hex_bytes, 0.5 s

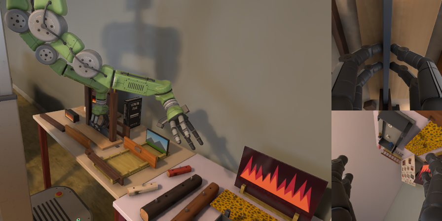R 130 361 683, 46 52 -72, 50 52 69, 126, tips 18 -74 147, 18 74 147, -18 74 147, -18 -74 147. L -335 586 1171, -2 100 -3, -69 -4 -73, 10, tips 18 12 147, 18 -14 147, -18 -14 146, -18 12 147. Base. Camera 627, 4 35 94, 99 -11 0

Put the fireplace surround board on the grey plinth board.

80080080080080080000080080080080080080080080080080080080080580B7F3800800800D9E80083E8018007CF8018007CF801800848801800800800
